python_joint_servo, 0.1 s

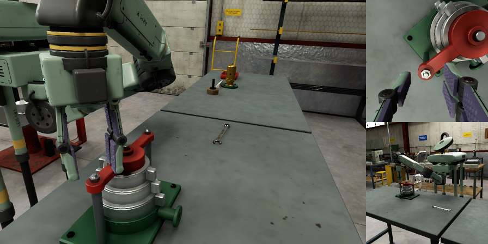R joints -10 113 64 87 66 115 132, 594 -297 176, 0 0 -100, 65 76 0, 45. Torso joints 583. Base. Camera 790 -538 359, -25 89 -38, 96 28 4
arm.servo_j([-0.168, 1.978, 1.121, 1.520, 1.148, 2.002, 2.311])
arm.gripper.move(0.045)
torso.move(0.583)
base.move(0.000, 0.000, 0.000)

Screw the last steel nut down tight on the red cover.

arm.servo_j([-0.204, 2.029, 1.077, 1.537, 1.157, 1.967, 2.318])
torso.move(0.582)
